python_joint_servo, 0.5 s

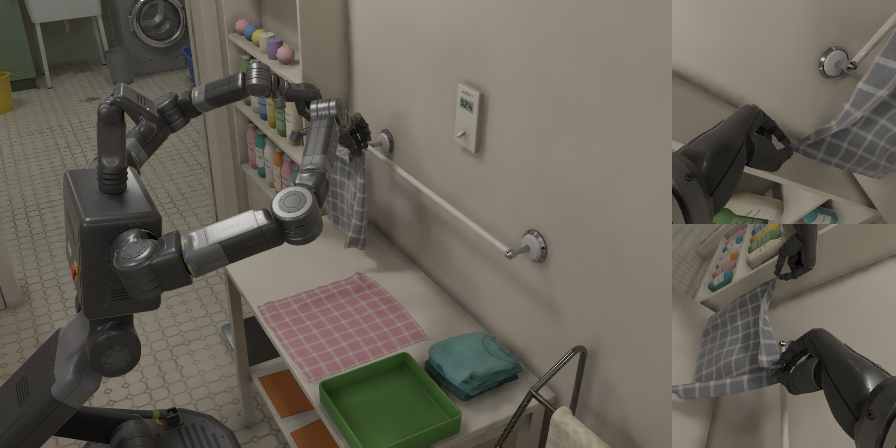R joints 112 16 -75 69 82 -59 -20, 667 20 1088, 49 -2 -87, 36 92 18, 0, tips 16 43 122, 21 57 125, 5 55 124, -12 52 122, -28 53 109. L joints 114 46 -78 89 57 -72 33, 668 272 1088, 36 19 -91, -93 14 -34, 0, tips 15 -40 123, 16 -54 125, 6 -45 63, -10 -43 56, -22 -42 51. Torso joints 184. Base. Camera -90 -1461 1841, 37 78 -50, 90 -44 -2
right.servo_j([1.961, 0.285, -1.307, 1.197, 1.439, -1.037, -0.341])
right.gripper.move(0.000)
right.move_thumb(0.016, 0.043, 0.122)
right.move_index(0.021, 0.057, 0.125)
right.move_middle(0.005, 0.055, 0.124)
right.move_ring(-0.012, 0.052, 0.122)
right.move_little(-0.028, 0.053, 0.109)
left.servo_j([1.983, 0.808, -1.366, 1.545, 0.989, -1.258, 0.571])
left.gripper.move(0.000)
left.move_thumb(0.015, -0.040, 0.123)
left.move_index(0.016, -0.054, 0.125)
left.move_middle(0.006, -0.045, 0.063)
left.move_ring(-0.010, -0.043, 0.056)
left.move_little(-0.022, -0.042, 0.051)
torso.move(0.184)
base.move(0.000, 0.000, 0.000)

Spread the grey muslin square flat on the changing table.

right.servo_j([1.894, 0.256, -1.144, 0.988, 1.727, -1.156, -0.900])
right.move_thumb(0.016, 0.049, 0.120)
right.move_index(0.020, 0.050, 0.123)
right.move_middle(0.005, 0.053, 0.123)
left.servo_j([1.981, 0.811, -1.356, 1.519, 1.033, -1.240, 0.506])
left.move_thumb(0.019, -0.067, 0.110)
left.move_index(0.021, -0.027, 0.110)
left.move_little(-0.021, -0.042, 0.051)
